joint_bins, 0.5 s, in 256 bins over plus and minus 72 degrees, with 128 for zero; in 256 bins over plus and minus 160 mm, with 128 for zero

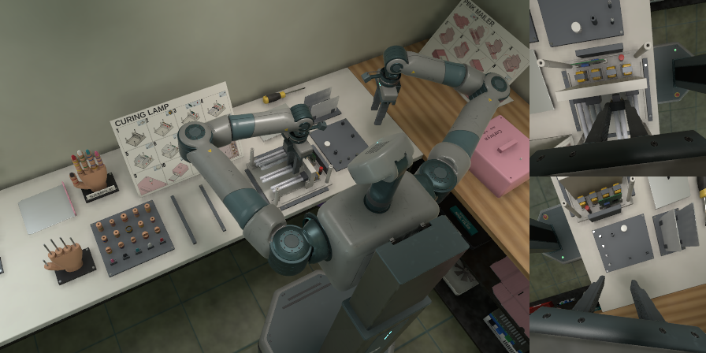R joints 96 68 -78 125 -78 103 -5, 459 -361 189, 0 0 -100, 90 -44 0, 60. L joints 93 15 -92 118 -88 88 13, 451 -17 89, 0 0 -100, -100 1 0, 31. Torso joints 626. Base. Camera -354 589 1464, 49 -30 -82, -47 -88 4

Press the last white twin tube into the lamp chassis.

128 128 128 128 128 128 128 119 128 126 128 126 128 128 128 1 128 128 128 128
